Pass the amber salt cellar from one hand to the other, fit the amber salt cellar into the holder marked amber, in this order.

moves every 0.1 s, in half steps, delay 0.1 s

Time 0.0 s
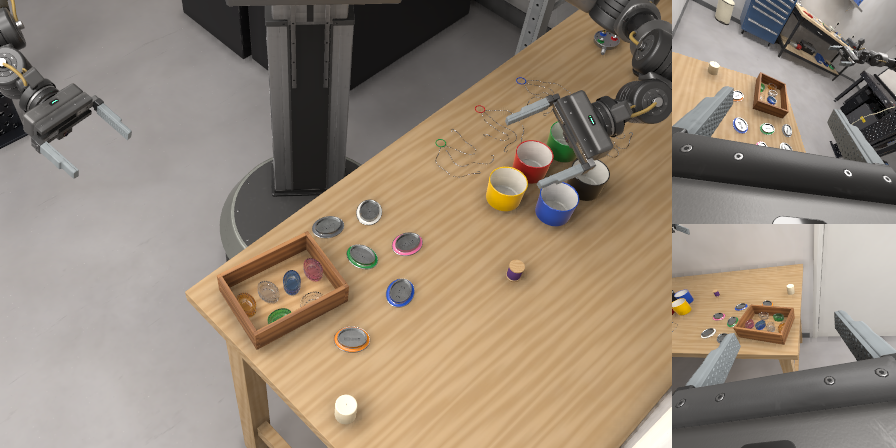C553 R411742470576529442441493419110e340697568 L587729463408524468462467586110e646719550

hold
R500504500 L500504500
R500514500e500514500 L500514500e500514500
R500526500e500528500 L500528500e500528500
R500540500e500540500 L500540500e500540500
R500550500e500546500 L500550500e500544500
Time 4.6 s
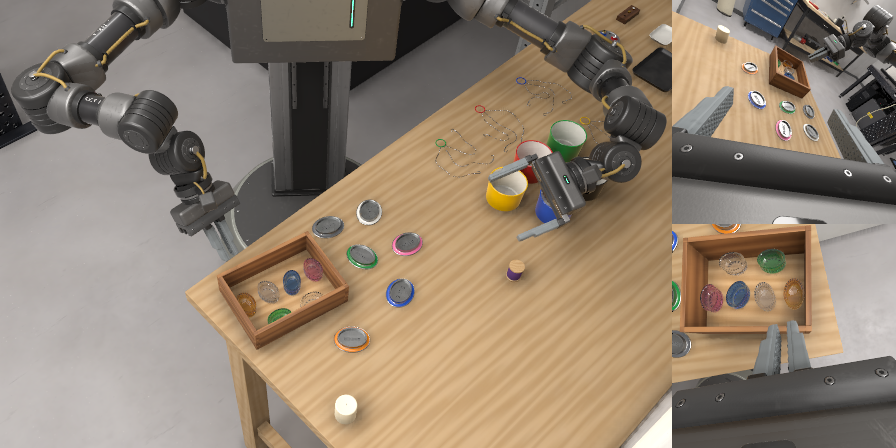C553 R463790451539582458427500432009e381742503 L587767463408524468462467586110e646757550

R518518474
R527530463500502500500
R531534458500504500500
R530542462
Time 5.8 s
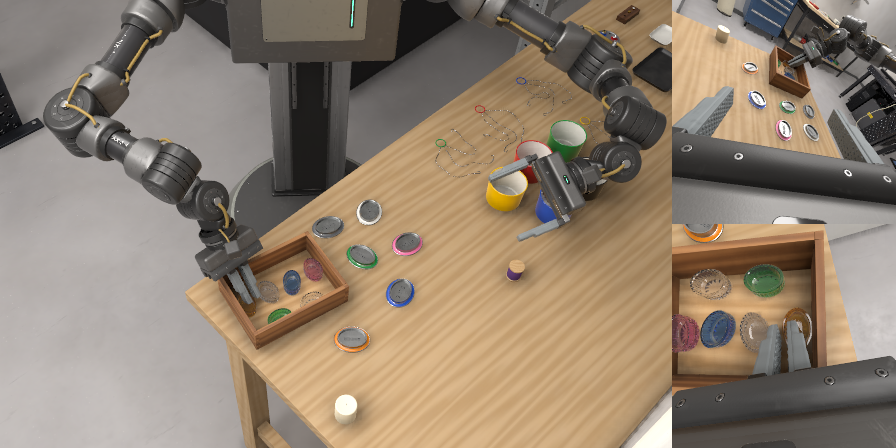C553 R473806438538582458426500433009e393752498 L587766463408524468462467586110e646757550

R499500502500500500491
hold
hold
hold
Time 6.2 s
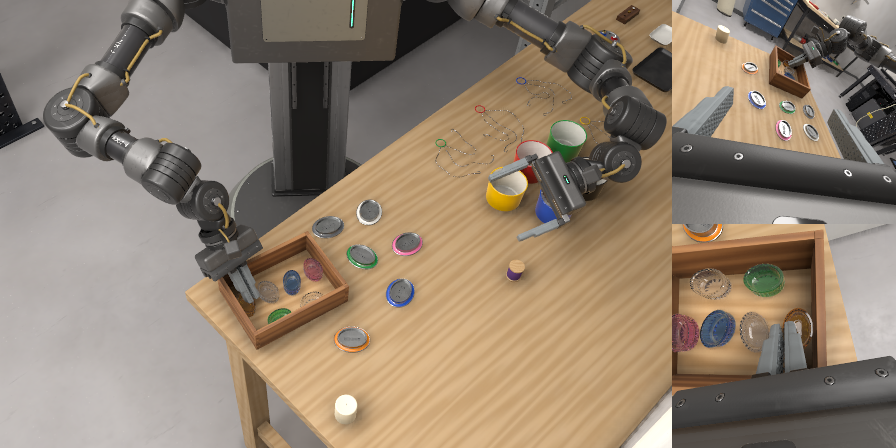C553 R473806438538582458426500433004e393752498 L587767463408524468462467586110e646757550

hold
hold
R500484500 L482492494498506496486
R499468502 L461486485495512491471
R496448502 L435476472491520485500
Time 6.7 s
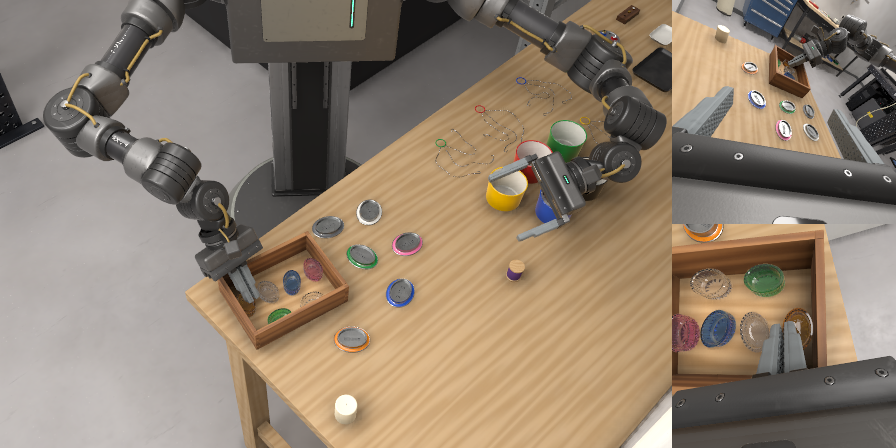C553 R473806438538582458426500433003e393751498 L586766463408525470462467587110e646757549

R498436503 L418470466489526481460
R511426506500496500500 L407464463489530479474e448426395
R524426511500490500500 L406466462489532479474e440406402
R548434517500484500500 L407468463489530479500e434400410
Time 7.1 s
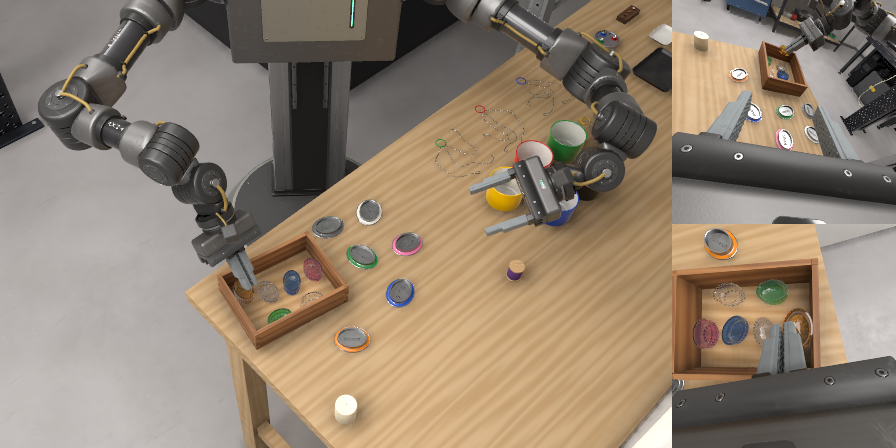C553 R473794439539582458426500432003e393744497 L571761457407534483475477594067e638748531

R567444522500478500500e537456478 L407472463487530477485e420396414
R577454525500474500500e546458477 L406476464487530477500e406398419
R579456526500472500500 L406480464487530477484e390400424
R579456526501472498500 L401484468487530477500e373406431
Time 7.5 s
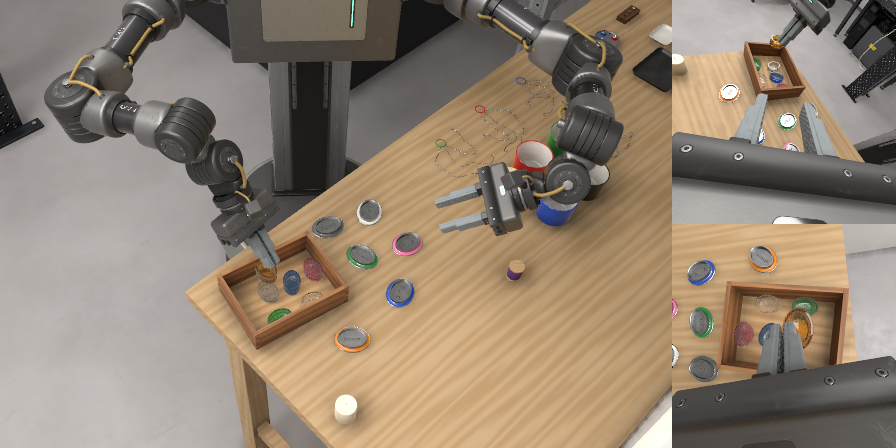C553 R485782443544582463437500423003e400735493 L552755449411546500493488599039e622727514

R579456526501474498500e551452484 L399490469487530477485e362410443
R575458524500474500500e551448487 L399500474489530479500e350428451
R570460522500476500500 L401510481489528479500e346450463
R552470518500482500500 L403526490487528477500
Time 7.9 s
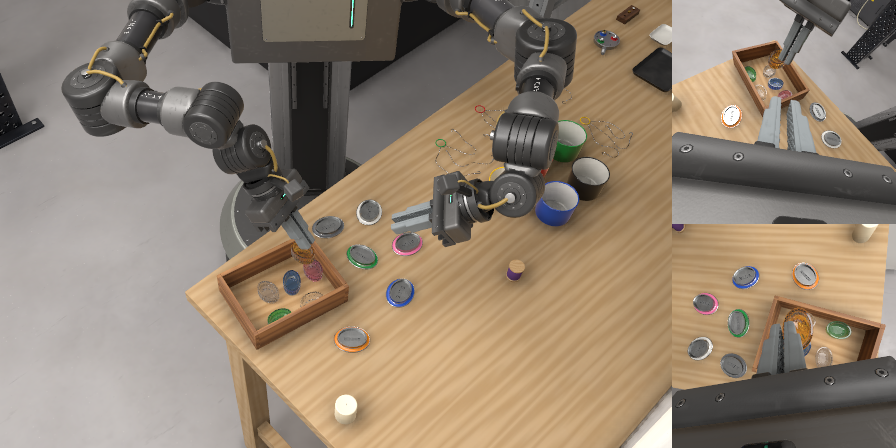C553 R502772449551582474454500411003e413725489 L530753442422561515516496599009e586707500

R534480512498488499500 L410536495488526480500
R518490506 L429540503493516487500
L452532506497506495500
L479520504
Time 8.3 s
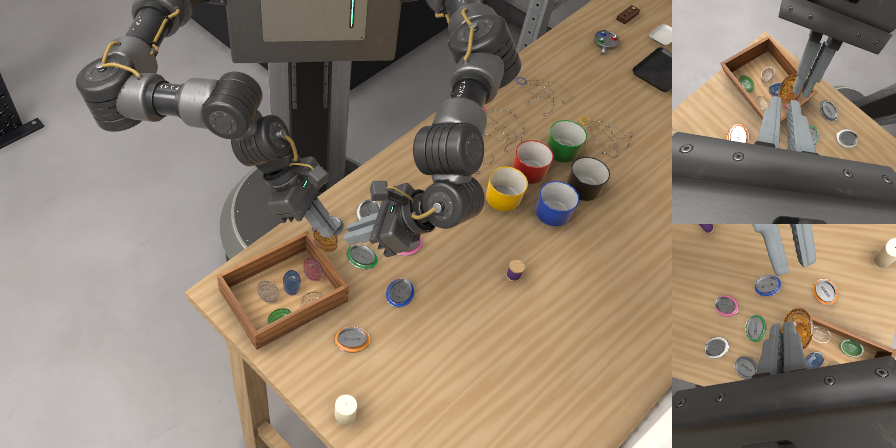C553 R508769451553582477461500408003e417723488 L514759442433571521530500595009e570706497

L496508502
hold
hold
hold
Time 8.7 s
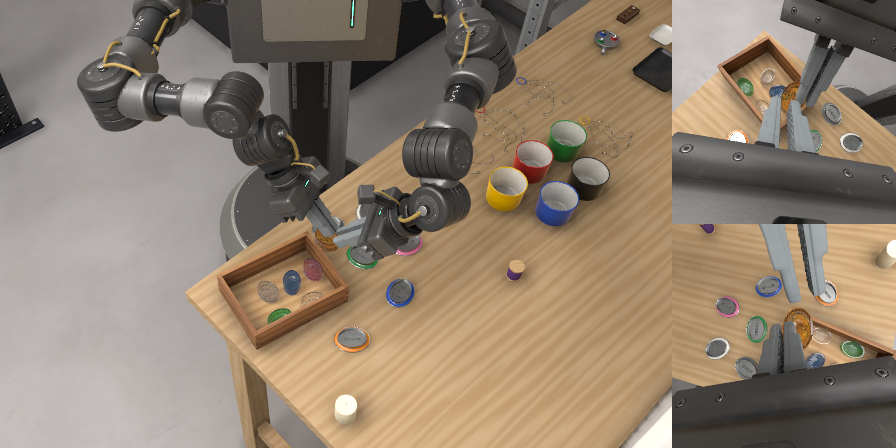C553 R509769451553582477461500408003e417723488 L511761442433571521530500595009e570708497

hold
L490510503502508501500
L478520506500514503500
L468528508499512502500
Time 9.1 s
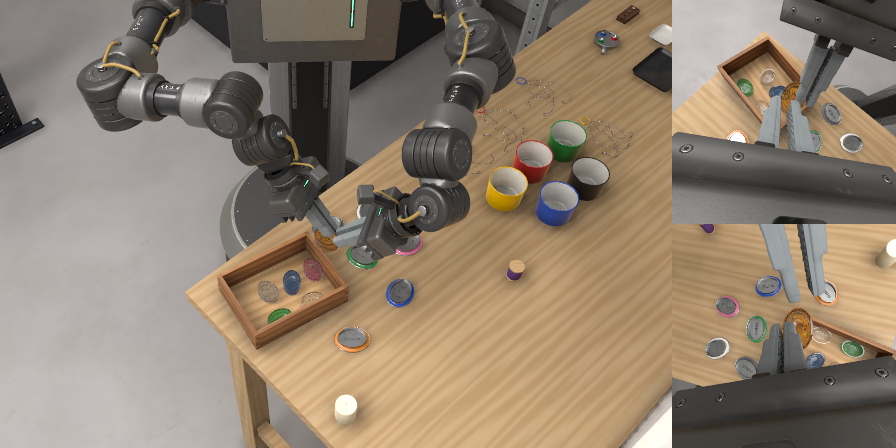C553 R509769451553582477461500408003e417723488 L510762442433570524534500594009e566709496

L473526509500506500500
L480522510
L487516507
L492508504
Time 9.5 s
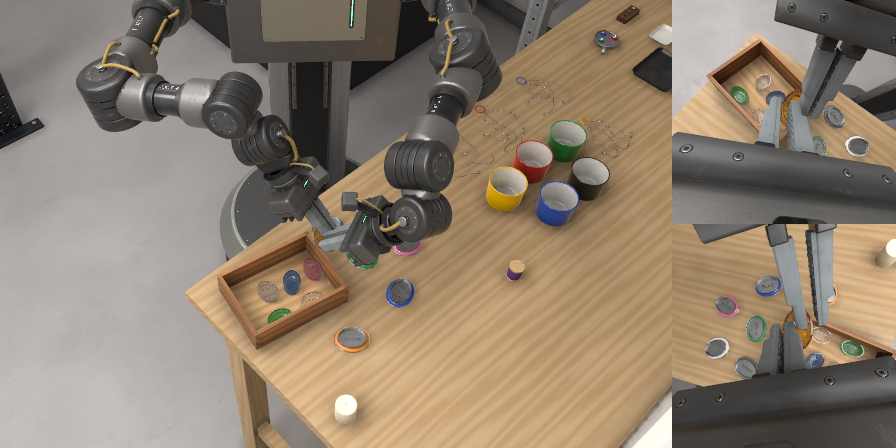C553 R509769451553582477461500408003e417723488 L505767444434570527538500593009e564712496

hold
hold
L500500500500500500491
hold
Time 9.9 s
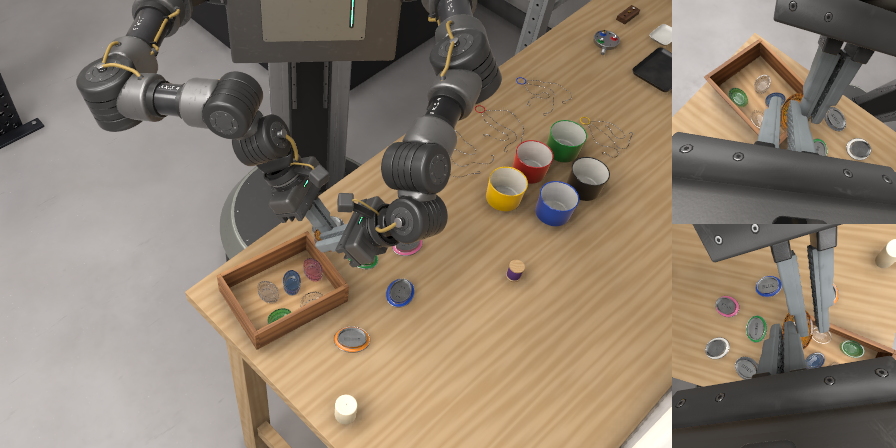C553 R509769451553582477461500408003e417723488 L504768444434570527537500593009e564712496

hold
L500498500
hold
hold
R500500503502498501510
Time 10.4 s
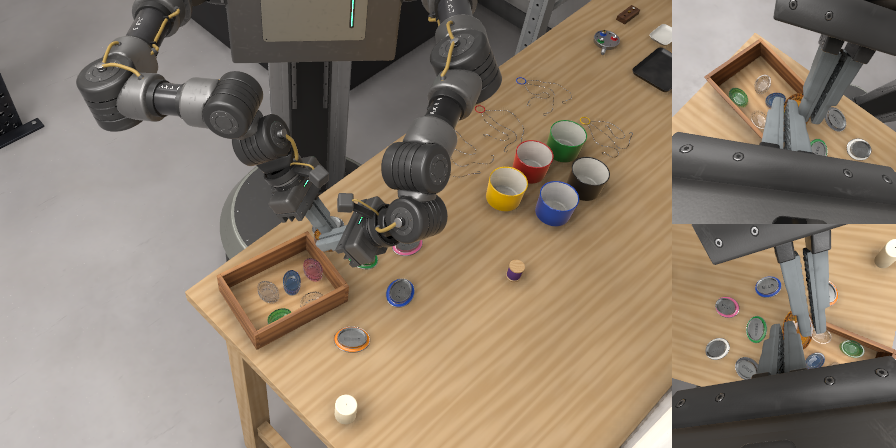C553 R509769451553582477460500408003e417723488 L504768444434570526537500593004e564712496

R499500502502498501506
hold
R500500500
R496492502
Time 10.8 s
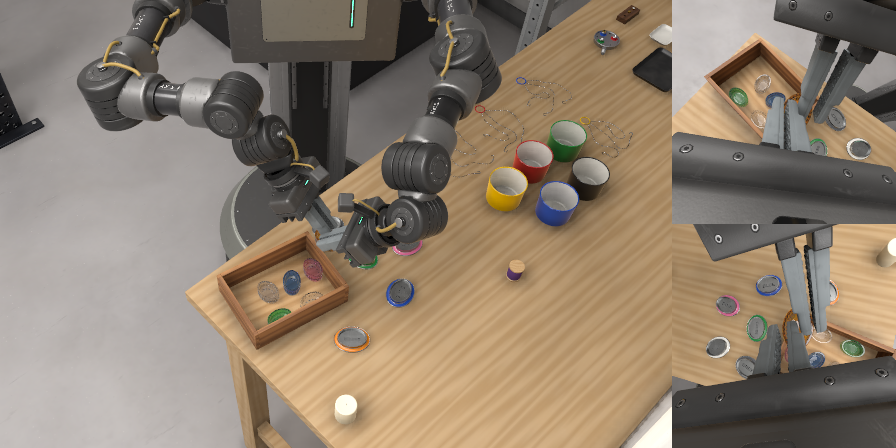C553 R509769451553582478461500408009e417723488 L504768444434570527537500593004e564712496

R485476506
R469458511e467456512
R454446517e452446519
R436446521e436446526 L507504498500496500500
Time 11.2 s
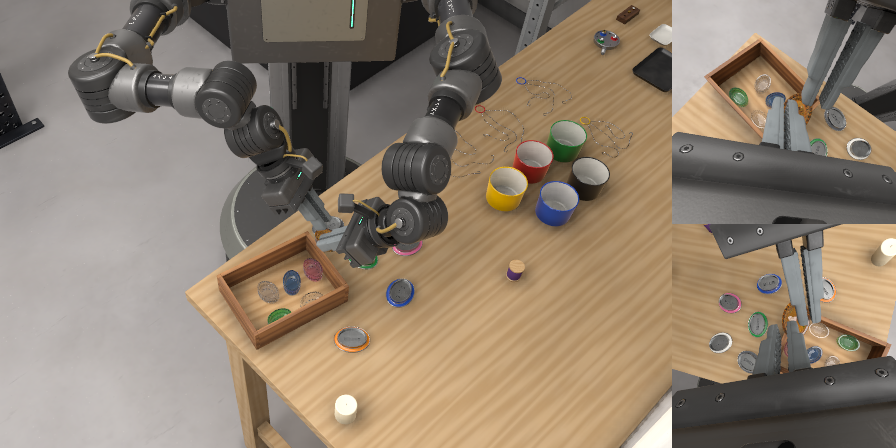C553 R505763452553582478461500408009e414719489 L504768444434570527537500593004e564712496

R416456523e418462533 L517514488500488500500
R401468522e409474538 L534526476497478500500e541526497
R397472521 L544536466497470500500e560534499
R397474521500500500540 L554540464498466499500
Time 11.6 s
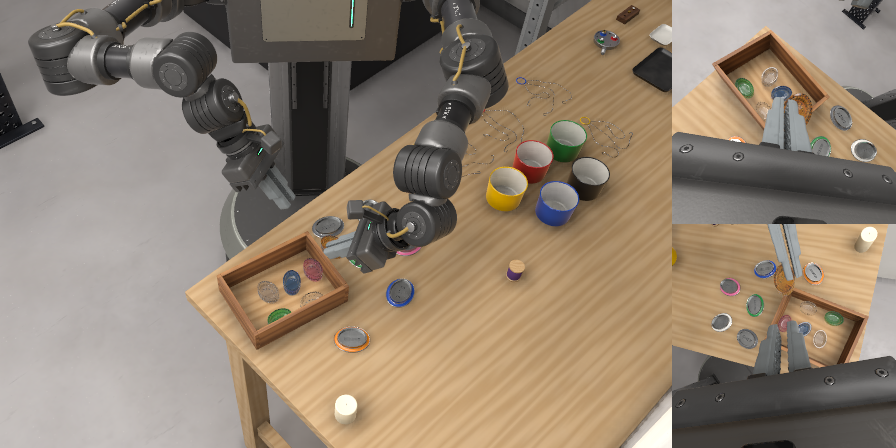C553 R484754457553582477461500408009e394710498 L510773440431570517525501597004e572717495

R399474522500500500540 L554540464498466499500
R411476519500500500540e430490547 L555540462497466500500
R430482514502500501540e449486539 L556542460497464500500
R460492509502500501540 L556542460497464500500
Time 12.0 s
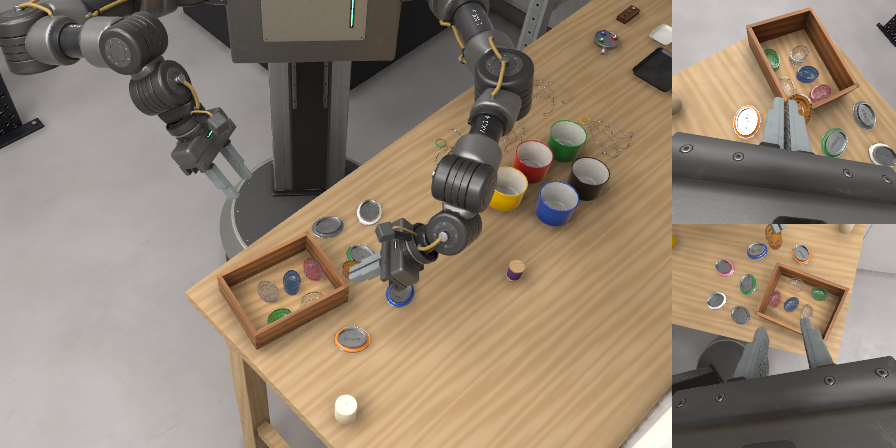C553 R467749461553582477461500408052e379709507 L521781432429571499501502600004e586725497

R485496503502498501540 L556542460497464500500
R497500500500498500540 L554550464498468499500
R500500500500500500529 L548562469498472499500
L533564478500480500500
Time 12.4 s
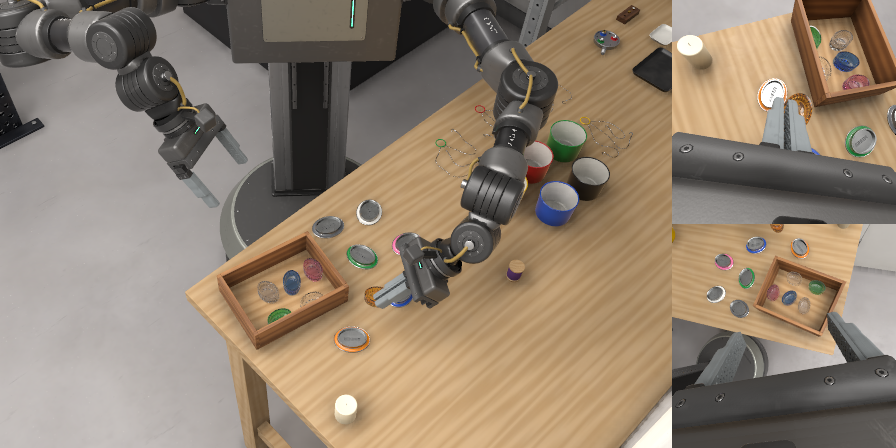C553 R465749461553582478461500408109e378709508 L532792425432571482478503598004e595734499

L517554488499488502500
L507534495
hold
hold
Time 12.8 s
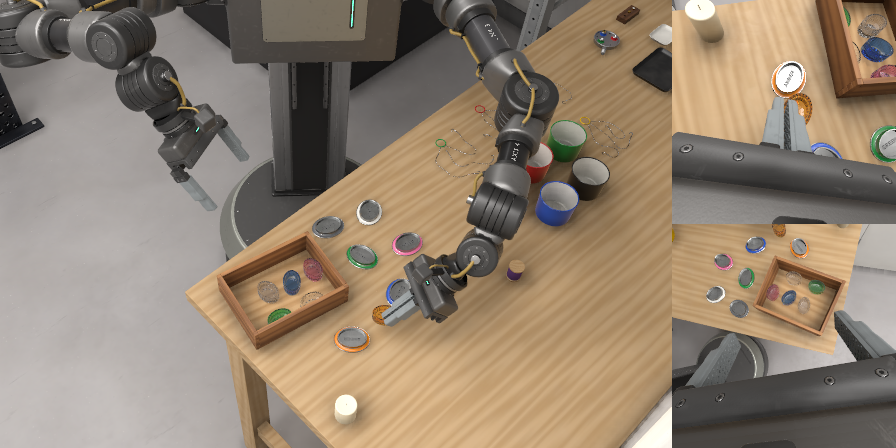C553 R465749461553582478461500408109e378708508 L534799423432570478473504596003e596739500

hold
R500500500 L499500502
L496500499
L479502491
L459504481
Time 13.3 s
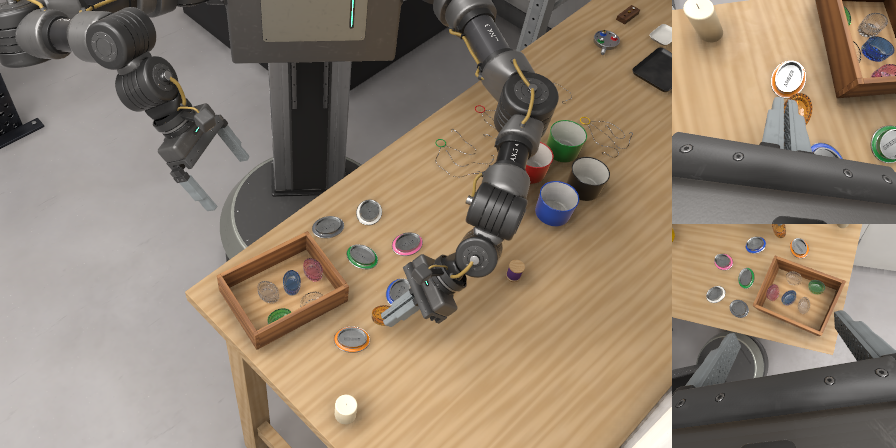C553 R465749461553582478461500408109e378708508 L534800423432570478473504596003e594739499

L440506473500500497500
L432508470
L446514475
L468520485500500500500
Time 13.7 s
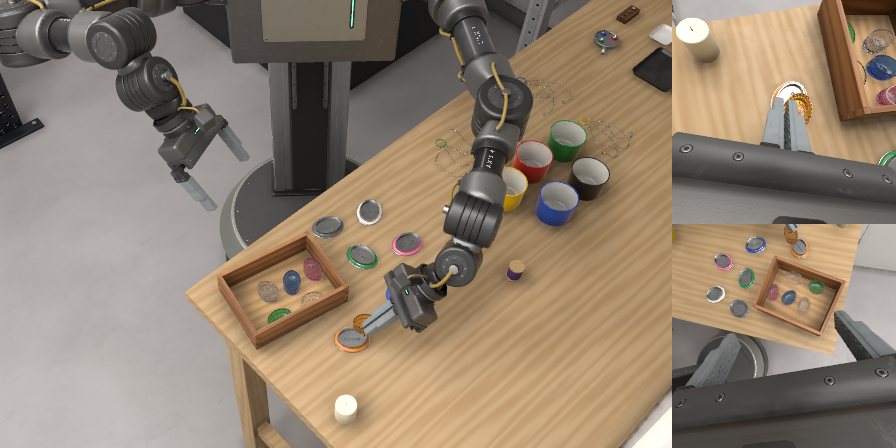C553 R465749461553582478461500408109e378708508 L523801419433571479474504596003e582739496

L489522494
L498522499
L500518500
L499514502
